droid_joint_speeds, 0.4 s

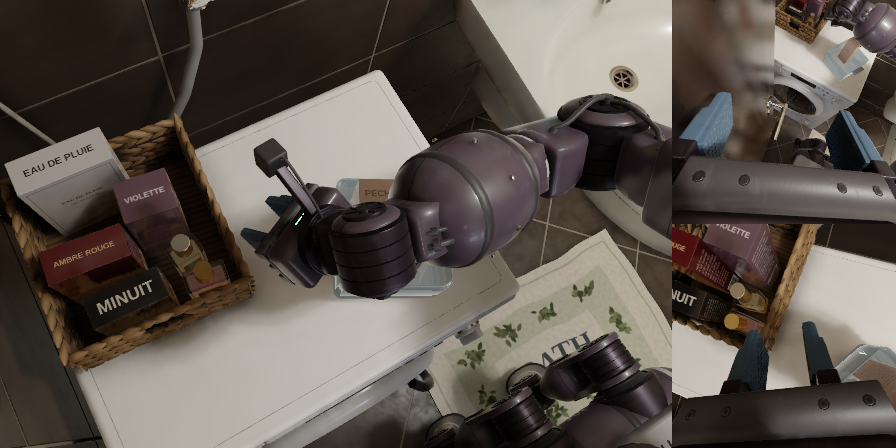R joints -5 49 16 111 -164 90 62, 435 -631 1017, 30 -58 -76, -89 -45 -1, 37. L joints 140 61 -109 143 41 -21 -88, 369 -34 1335, 37 -75 -55, -92 -40 -7, 94. Torso joints 310. Camera 527 -451 1643, -24 -22 -94, -87 49 11

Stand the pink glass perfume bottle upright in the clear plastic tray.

[0.65, 0.25, -0.64, -0.64, 0.01, 0.25, 0.74, 0.61, 0.00, 0.00, 0.00, 0.00, 0.00, -0.01, 0.00, 0.00, 0.001]
